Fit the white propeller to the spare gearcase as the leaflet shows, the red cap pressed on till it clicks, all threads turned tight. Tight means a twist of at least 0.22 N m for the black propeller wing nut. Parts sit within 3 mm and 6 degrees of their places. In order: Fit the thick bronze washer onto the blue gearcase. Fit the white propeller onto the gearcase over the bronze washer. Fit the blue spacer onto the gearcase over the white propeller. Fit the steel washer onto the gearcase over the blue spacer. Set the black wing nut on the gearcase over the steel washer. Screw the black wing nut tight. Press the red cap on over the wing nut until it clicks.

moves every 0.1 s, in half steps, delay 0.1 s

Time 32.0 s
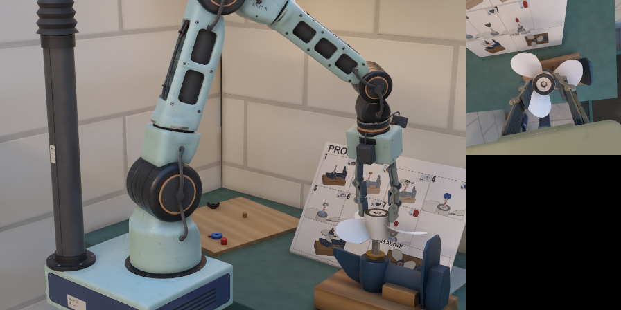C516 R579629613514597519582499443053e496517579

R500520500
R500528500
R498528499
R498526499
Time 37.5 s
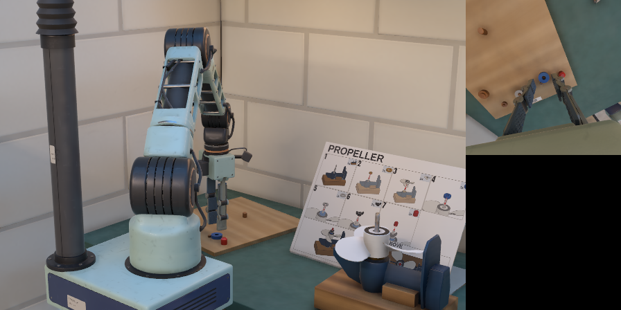C516 R494671712500600500547500412042e480551640

R500538500
R500528500500504500500
R500514500
R500504500
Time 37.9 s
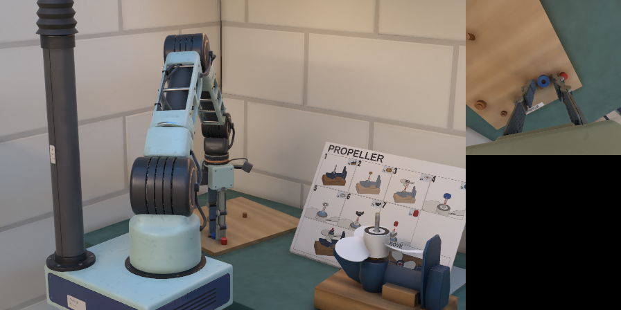C516 R494679711500600500538500407042e479555643

R500502500
hold
R500502500500500500481
hold
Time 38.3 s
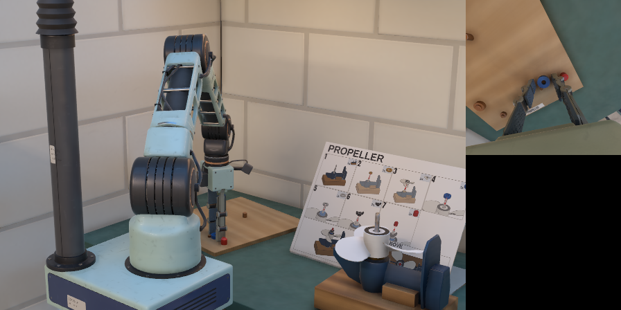C516 R494679711500600500538500407043e479555643

hold
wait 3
R500502500500500500494
hold
hold
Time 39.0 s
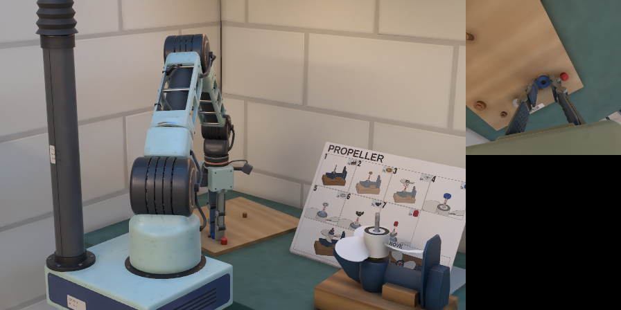C516 R493679712500600501538501407029e479555643

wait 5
R500478500
R502454497
R515432483500498500500
R531424465498496499500
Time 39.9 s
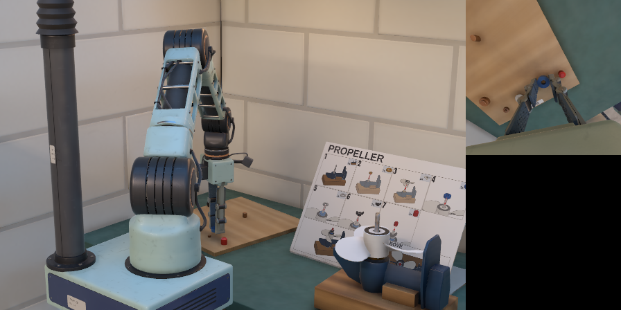C516 R494672711500600501538501407029e479552641

R546430448497494501500
R554444437499492502500
R561454430499490502500
R563458426497490501500
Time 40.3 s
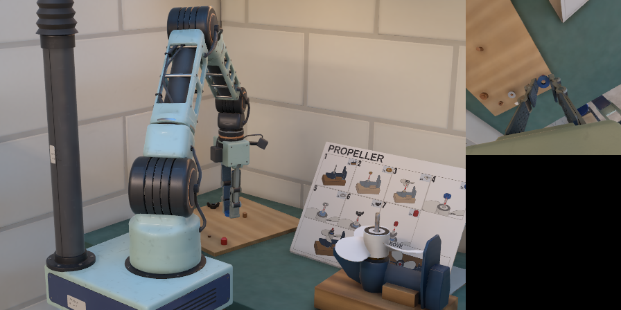C516 R505658699500600501543501410029e483540630

R562462428498490499500
R563464426498490499500
R563466426497488501500
R562466428497488501500
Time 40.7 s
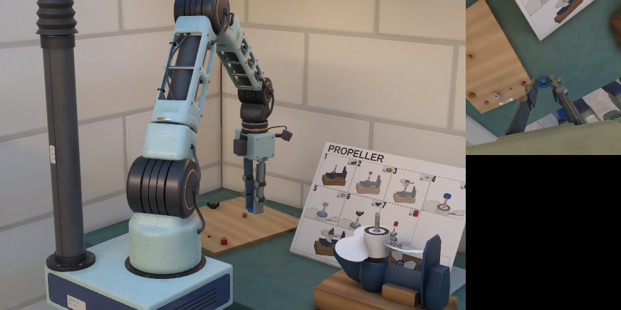C516 R519650682500600501550501413029e488530618

R563464426500488500500
R562464425500488500500
R563464426497488501500
R562466428497488501500
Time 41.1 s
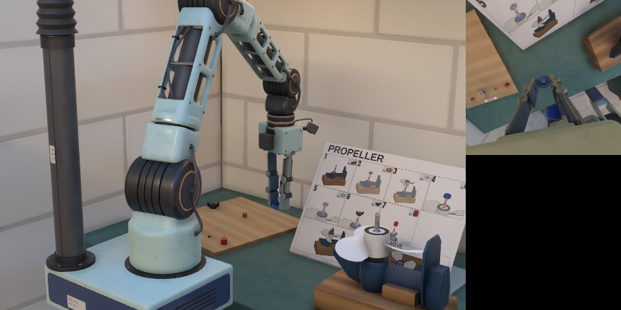C516 R533642666500600501558501419029e492524605

R563464426498488499500
R563464426500488500500
R563464426500486500500
R565466427498488499500
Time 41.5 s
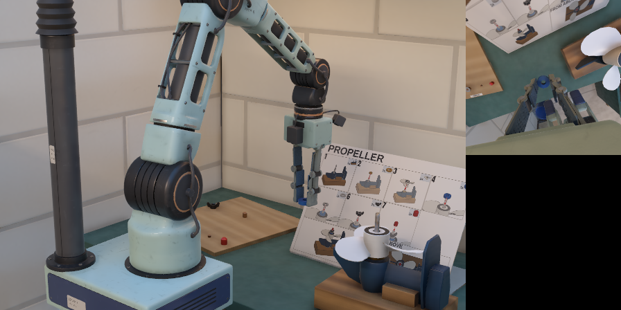C516 R547634649499600501566501425029e494520596

R562464428498490499500
R562464428498490499500
R565464427500490500500
R565468427500490500500
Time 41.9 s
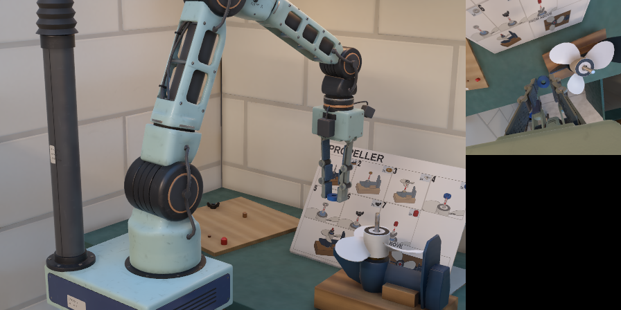C516 R561625633500600501572500431029e495519589

R562472428498492499500
R560478429498492499500
R553494439500494500500
R541510455500496500500
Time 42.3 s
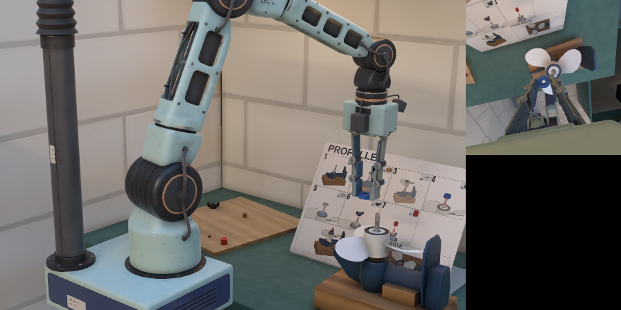C516 R575620617500600501576501435029e499519585

R522520476
R507522492
R500514500
hold
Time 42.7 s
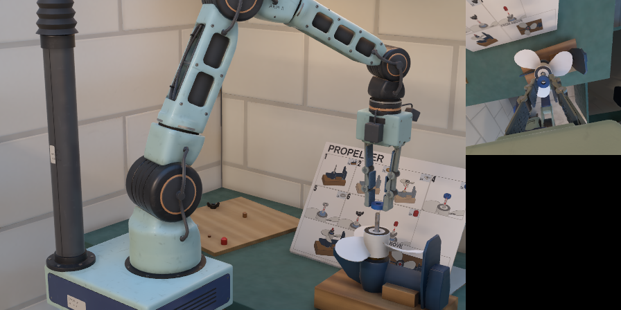C516 R579624612500600500577501436029e503520585

hold
hold
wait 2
R500504500
R499508502
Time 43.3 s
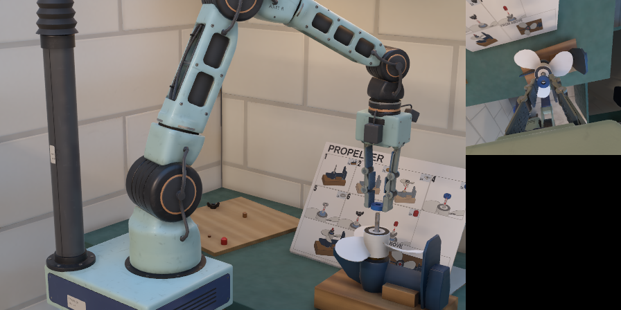C516 R579624613500600500577500436029e503520585

R499510502
R500510500
R500512500
R500512500
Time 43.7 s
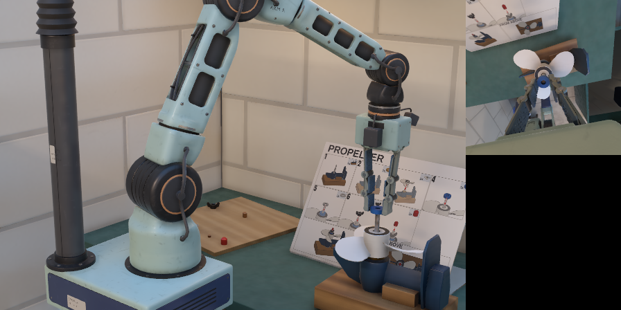C516 R579626613500600500577500436029e503521586

R500510500
R500510500
R500512500
R500512500
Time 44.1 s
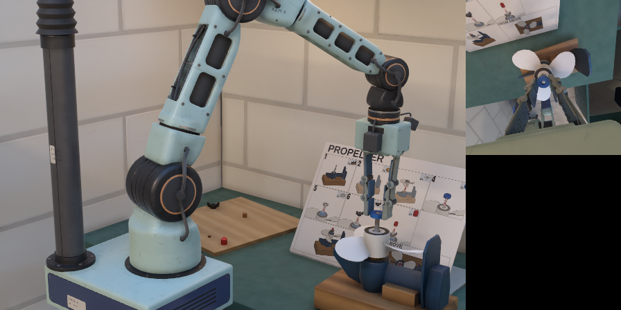C516 R579629613500600500577500436029e504521586

R500512500
R500512500
R500510500
R500510500
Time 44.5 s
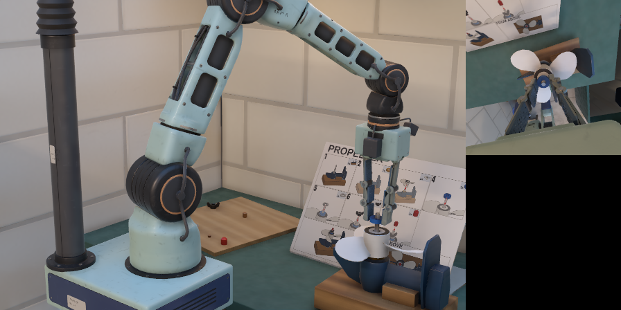C516 R579632613500600500577500436029e505522587

R500510500
R500510500
R500512500
R500512500
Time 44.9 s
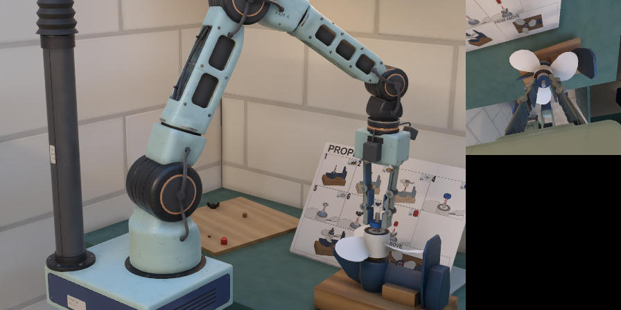C516 R579634613500600500577500436029e506522587

R500512500
R500510500
R500508500
hold
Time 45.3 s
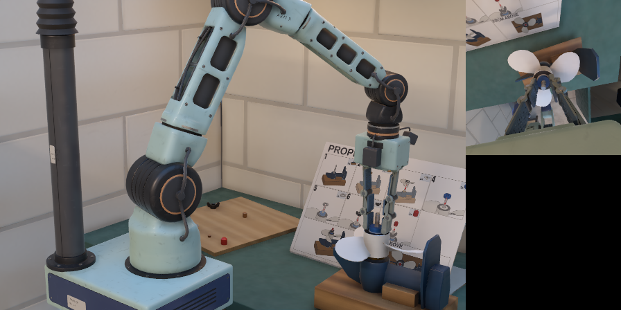C516 R579636613500600500577500436029e507523588

hold
R500500500500500500514
hold
hold
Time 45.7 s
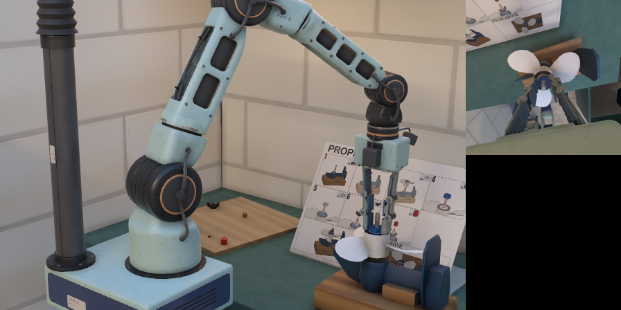C516 R579636613500600500577500436032e507523588

hold
hold
hold
R500478500
R499452502
